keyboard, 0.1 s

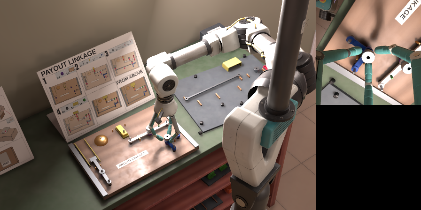R -23 1338 1203, 0 100 0, -66 0 75, 28, tips 0 -20 200, 18 10 200, -18 10 199. Base. Camera 1395, -3 70 72, 100 4 0

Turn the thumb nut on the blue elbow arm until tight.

> q13 x1
